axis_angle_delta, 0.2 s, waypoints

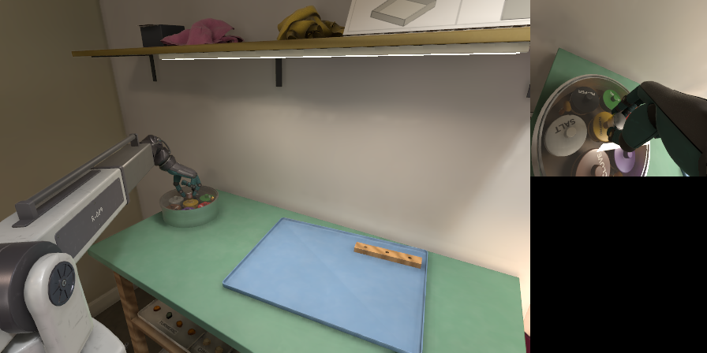R 794 183 89, -5 -5 -100, 67 -74 0, 21, tips 15 28 122, 23 65 123, 5 65 122, -8 29 65, -17 31 57. Base. Camera -137 -440 586, 88 29 -38, 31 -95 -3

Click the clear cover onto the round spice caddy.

position: 0.0 0.0 0.0; gripper: 2.1; thumb: 0.0 0.1 -0.1; index: 0.0 0.0 -0.1; middle: 0.0 0.0 0.0; ring: 0.0 0.0 -0.1; little: 0.0 0.0 0.1
base: 0.0 0.0 0.0
